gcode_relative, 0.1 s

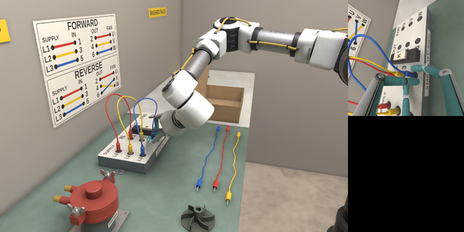R 634 -161 77, 63 -52 -58, -49 31 -81, 33, tips 0 28 181, 17 10 199, -17 10 199. Base. Camera 313 638 514, 27 -88 -40, -96 -29 0

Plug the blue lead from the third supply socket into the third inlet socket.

G91 G1 X6.5 Y-4.8 Z5.7 A0.8 B-0.2 C-0.7 S32.5
